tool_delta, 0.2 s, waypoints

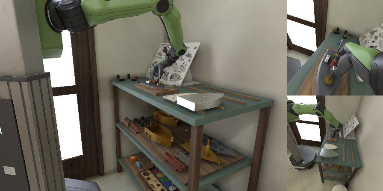R 65 192 1065, -30 94 -16, -46 0 89, 13, tips 15 27 124, 16 66 125, 6 45 63, -10 43 56. Base. Camera 1050, 0 26 97, 100 1 0

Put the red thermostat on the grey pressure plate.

R499500503501499500487t501509498i501493499m500500500r500500500 B500500500
